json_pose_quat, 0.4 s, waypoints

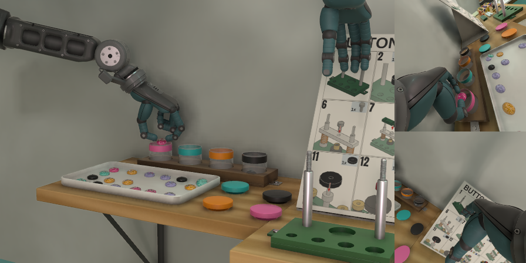R 331 -415 251, 0 0 -100, 100 0 0, 96, tips 15 -12 123, 21 106 124, 4 106 125, -13 107 122. L 476 19 59, 6 0 -100, -37 93 -2, 8, tips 18 -30 107, 18 -62 108, 7 -44 65, -10 -42 58. Camera -616 -686 312, 86 48 -17, 49 -87 0
{"right": {"position": [0.331, -0.415, 0.251], "rotation": [0.000, 0.707, 0.707, 0.000], "gripper": 0.096, "thumb": [0.015, -0.012, 0.123], "index": [0.021, 0.106, 0.124], "middle": [0.004, 0.106, 0.125], "ring": [-0.013, 0.107, 0.122]}, "left": {"position": [0.476, 0.019, 0.059], "rotation": [0.031, -0.190, 0.981, -0.006], "gripper": 0.008, "thumb": [0.018, -0.030, 0.107], "index": [0.018, -0.062, 0.108], "middle": [0.007, -0.044, 0.065], "ring": [-0.010, -0.042, 0.058]}}

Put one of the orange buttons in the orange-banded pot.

{"right": {"position": [0.330, -0.415, 0.250]}, "left": {"position": [0.475, 0.020, 0.059], "rotation": [0.032, -0.191, 0.981, -0.004], "gripper": 0.021, "thumb": [0.017, -0.022, 0.108], "index": [0.017, -0.072, 0.108], "middle": [0.007, -0.043, 0.071], "ring": [-0.010, -0.041, 0.064]}}
